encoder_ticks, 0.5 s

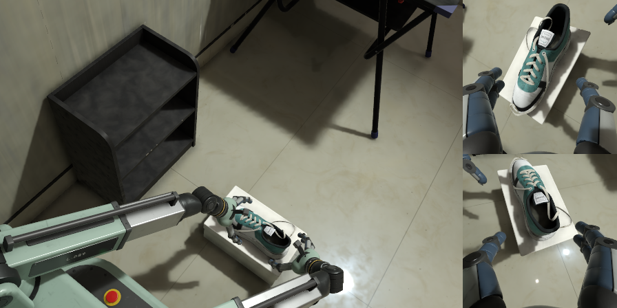R joints 26 65 218 45 -71 -30, 648 -281 237, 31 59 -75, 94 -29 17, 112, tips 0 -65 145, 12 64 147, -12 64 146. L joints -21 65 149 20 -34 29, 639 -107 248, 43 -37 -82, -87 -42 -27, 120, tips 0 69 146, 12 -68 147, -12 -67 147. Torso joints 176. Camera 49 -318 1571, 49 25 -84, 58 -81 10
2343,2792,218,2560,1245,1704,112,0,-65,145,12,64,147,-12,64,146,1808,2793,149,2278,1663,2373,120,0,69,146,12,-68,147,-12,-67,147,176

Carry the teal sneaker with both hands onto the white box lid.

2372,2819,205,2548,1205,1704,112,0,-65,145,12,64,147,-12,64,146,1802,2823,118,2259,1635,2400,120,0,70,145,12,-68,147,-12,-67,147,176
